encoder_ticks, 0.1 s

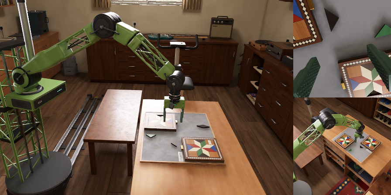R joints 0 56 75 0 50 75, 1036 -1 136, 0 0 -100, -97 -26 0, 84. Torso joints 686. Base. Camera 1244 -1198 831, -27 87 -42, 95 30 2
2049,2680,2896,2051,2618,2896,84,686,0,0,2048

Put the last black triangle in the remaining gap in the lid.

2052,2687,2892,2052,2615,2898,44,686,0,0,2048
